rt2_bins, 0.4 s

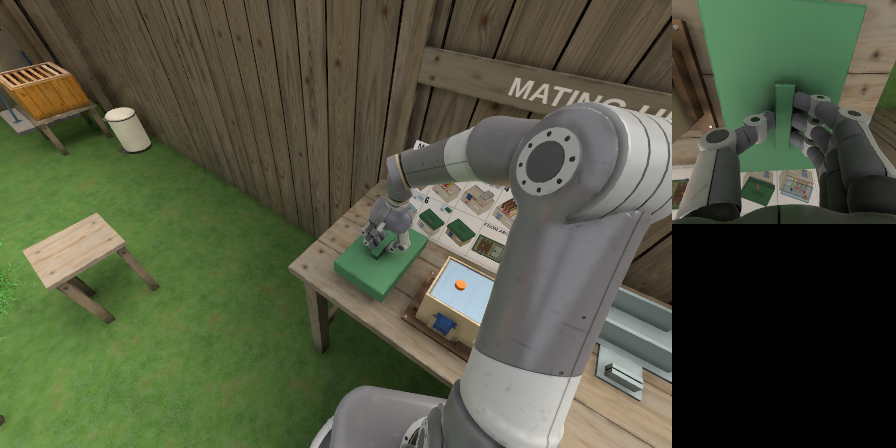R 570 109 908, 4 6 -100, 52 85 7, 18, tips 0 -22 175, 30 19 178, 0 19 177, -30 19 178. Base. Head 9 47. Camera 19 169 1566, 67 11 -73, 16 -99 0

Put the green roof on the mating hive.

0 122 119 206 128 129 65 250 128 128 128 128 128 128 128 128 128 128 128 128 128 128 128 128 128
